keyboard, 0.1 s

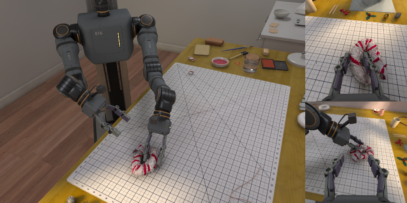R -136 592 644, 77 57 -28, -34 0 -94, 70. L -26 695 575, -23 66 -72, -95 0 31, 38. Camera 730, -2 61 80, 100 4 0

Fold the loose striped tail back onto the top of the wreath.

L> x5
